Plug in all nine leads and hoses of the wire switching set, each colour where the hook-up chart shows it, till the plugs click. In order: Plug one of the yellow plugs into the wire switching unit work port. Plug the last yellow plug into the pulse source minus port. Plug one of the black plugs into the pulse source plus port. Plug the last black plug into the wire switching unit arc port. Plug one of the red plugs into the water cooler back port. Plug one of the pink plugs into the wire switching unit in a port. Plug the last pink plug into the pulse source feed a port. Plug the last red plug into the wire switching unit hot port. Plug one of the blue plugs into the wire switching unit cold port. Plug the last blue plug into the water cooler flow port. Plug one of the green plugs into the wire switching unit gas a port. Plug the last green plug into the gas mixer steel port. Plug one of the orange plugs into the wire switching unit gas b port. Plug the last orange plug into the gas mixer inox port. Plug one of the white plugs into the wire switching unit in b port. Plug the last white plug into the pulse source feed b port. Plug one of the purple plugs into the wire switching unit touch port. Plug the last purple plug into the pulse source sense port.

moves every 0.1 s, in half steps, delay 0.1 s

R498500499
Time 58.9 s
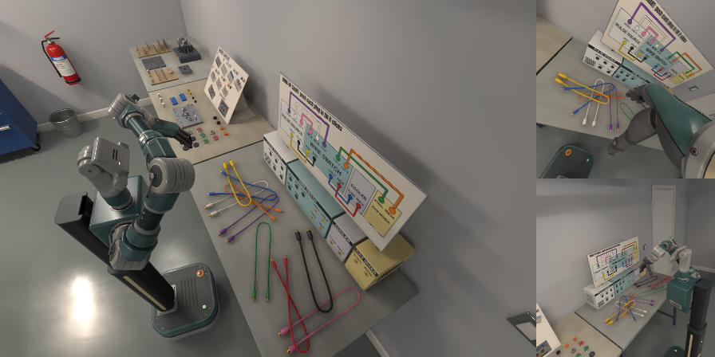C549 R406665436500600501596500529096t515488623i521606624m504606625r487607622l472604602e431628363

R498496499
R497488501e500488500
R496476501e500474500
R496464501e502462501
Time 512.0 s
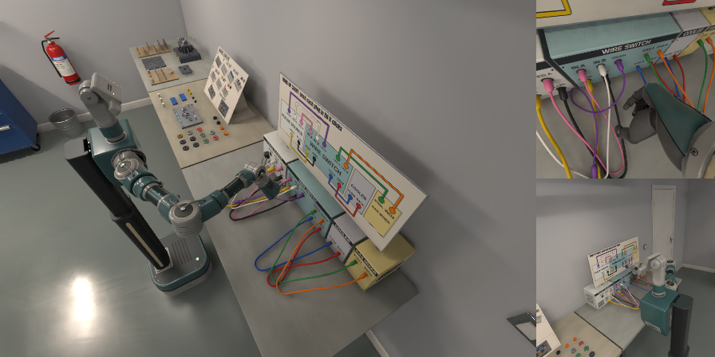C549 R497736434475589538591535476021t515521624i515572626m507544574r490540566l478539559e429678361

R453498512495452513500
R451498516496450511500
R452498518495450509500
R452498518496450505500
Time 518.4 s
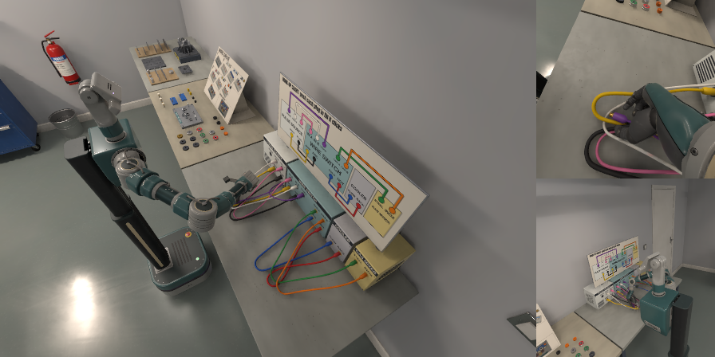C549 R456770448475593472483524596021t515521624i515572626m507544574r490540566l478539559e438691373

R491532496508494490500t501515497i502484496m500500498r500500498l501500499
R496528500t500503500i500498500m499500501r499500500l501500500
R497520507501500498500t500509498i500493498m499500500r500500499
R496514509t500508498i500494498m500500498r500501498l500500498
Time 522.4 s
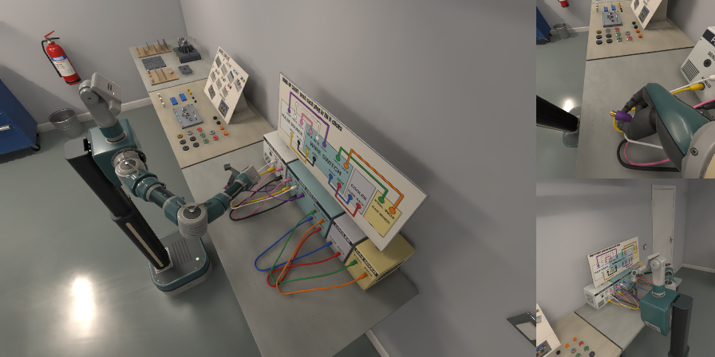C549 R447741445442580485499517598005t514532624i516560625m507545562r489542556l478542551e432686364

R466420504502528535500e478486472
R467420507502530533500e478492472
R470420512505530532500e473496470
R473418515508532531500e470496471
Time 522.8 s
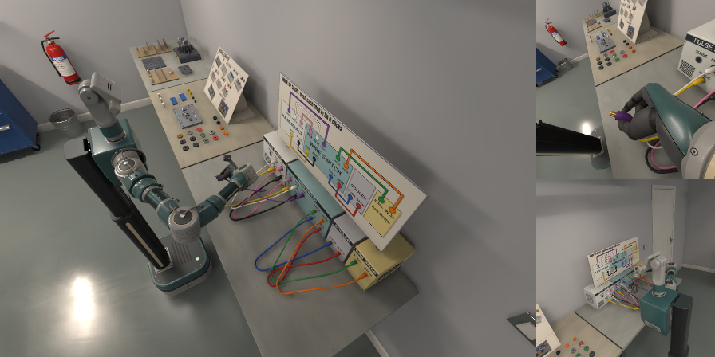C549 R440723447423564502516517597005t513533624i516560625m507545562r489542556l478542551e427684358

R478418519508534529500e470496471
R483420523510534525500e468496471
R489422528511536521500e471494476
R495424535512538520500
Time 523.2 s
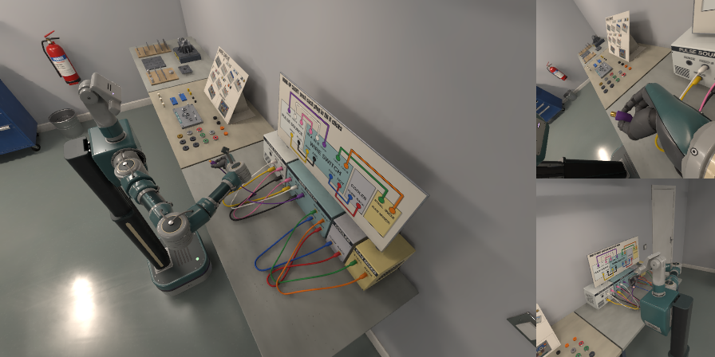C549 R436706452415547525536516592005t513533624i516560625m507545562r489542556l478542551e421683352

R501432543512540513500
R507444550512542507500t509540480i508460477r500501500
R512460558509542499500
R516478564505542491500
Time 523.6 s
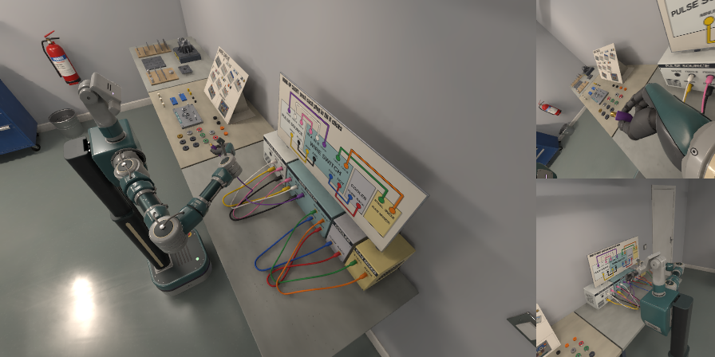C549 R438692462424536553561512579004t513533624i516560626m507545562r490543556l478542551e417682348

R519496567502542484500
R517510567499540480500
R515518557497534480500
R513522550495526481500e522478521
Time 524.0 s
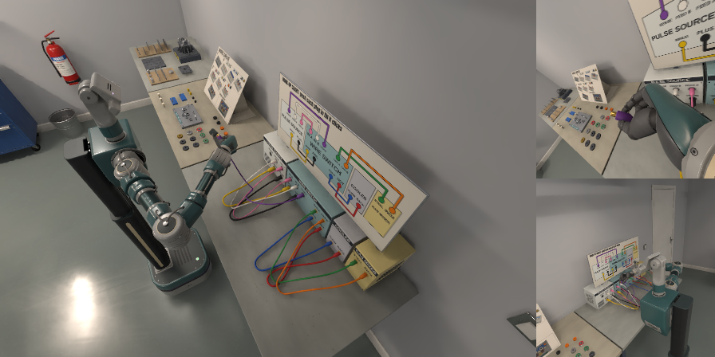C549 R443692477446543572581504558004t513533624i516561626m507545562r490543556l478542551e420680350

R513526544492522482500e525478525
R510530540493522480500
R510536540493522480500
R510538540491520479500e534518534
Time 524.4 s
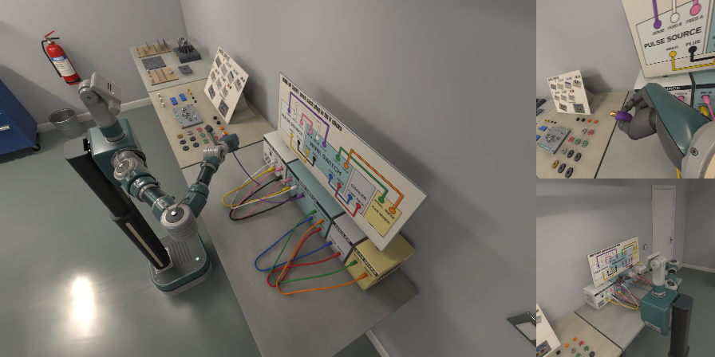C549 R447698486465553577589495544004t513533624i516561626m507545562r490543556l478542551e425677356

R515550544488522476500e542530548
R521564546487526472500t510539480
R523572547485530471500
R522578543483532472500
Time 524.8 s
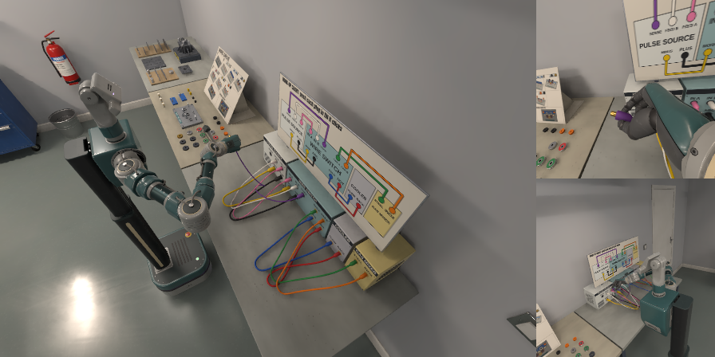C549 R452710495488564576594482530005t514533624i516561626m507545562r490543556l478542551e434681367

R523578535483534476500
R526574527482538485500
R524564520482542495500e530530584
R522554515486542503500t504539480e524518584
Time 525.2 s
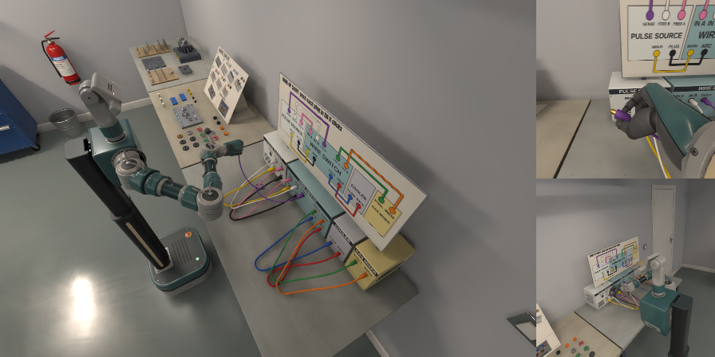C549 R459726501515572567596472509005t518533624i516561626m507545562r490543556l478542551e443691384

R522544510490542509500
R521536506492542514500
R522530504495542518500
R520528503497540518500
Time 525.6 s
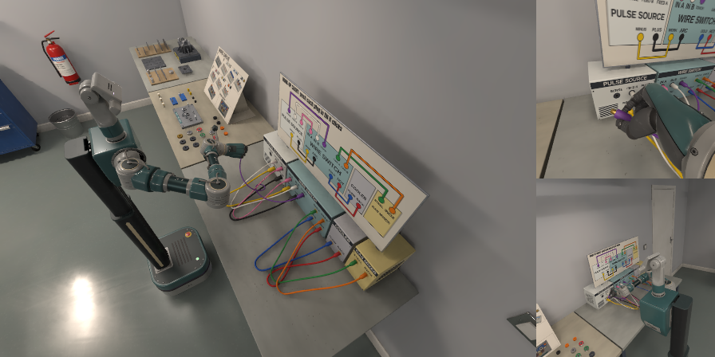C549 R465736503528578556596480481005t518533624i516561626m507545562r490543556l478542551e447695400

R519522505499540519500e503514548
R520520503501540520500e501510548
R522518504505540519500t503539480i509459476e499512540
R523520502508538518500
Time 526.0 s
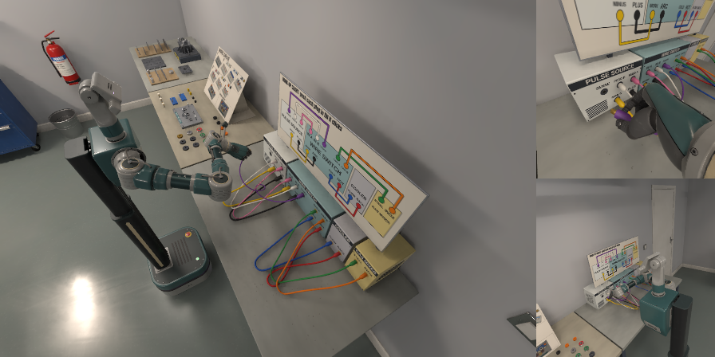C549 R470741503531582548588493453005t518533624i516561626m507545562r490543556l478542551e448698411

R525518503510538519500
R526518504510538519500
R529520507511540515500
R535522509512540513500
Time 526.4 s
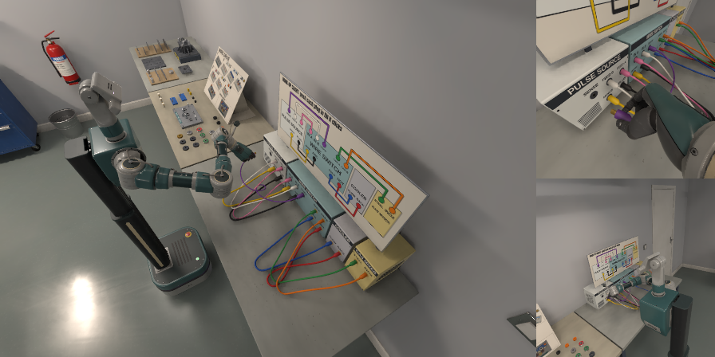C549 R476745503533583545572509431005t517533624i515561626m507545562r490543556l478542551e447703418

R549524517511538511500t503538480e492512542
R562526524510536508500e491508552
R558520527507526505500e491504552
R545512523503512503500e493500540
